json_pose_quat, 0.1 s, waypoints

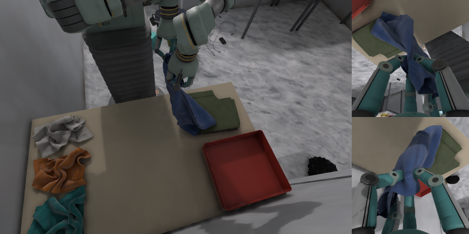R 405 195 393, 28 -1 -96, 1 100 0, 7, tips 0 -20 143, 11 -2 146, -3 -2 146. L 523 194 394, -13 -1 -99, -1 -100 1, 2, tips 0 10 147, 6 -6 148, -8 -4 148. Base. Camera 885 49 897, -41 16 -90, 28 96 5
{"right": {"position": [0.405, 0.195, 0.393], "rotation": [0.140, 0.005, 0.990, -0.003], "gripper": 0.007, "thumb": [0.000, -0.020, 0.143], "index": [0.011, -0.002, 0.146], "middle": [-0.003, -0.002, 0.146]}, "left": {"position": [0.523, 0.194, 0.394], "rotation": [0.004, 0.998, -0.004, -0.065], "gripper": 0.002, "thumb": [0.000, 0.010, 0.147], "index": [0.006, -0.006, 0.148], "middle": [-0.008, -0.004, 0.148]}, "base": [0.000, 0.000, 0.000]}

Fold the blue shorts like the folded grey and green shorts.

{"right": {"position": [0.404, 0.180, 0.396], "rotation": [0.138, 0.004, 0.990, 0.001], "gripper": 0.027, "thumb": [0.000, -0.002, 0.134], "index": [-0.025, -0.014, 0.118], "middle": [0.029, -0.016, 0.116]}, "left": {"position": [0.524, 0.180, 0.396], "rotation": [0.000, 0.998, -0.005, -0.065], "gripper": 0.038, "thumb": [0.000, -0.019, 0.128], "index": [-0.028, 0.016, 0.116], "middle": [0.026, 0.015, 0.117]}, "base": [0.000, -0.049, -0.001]}
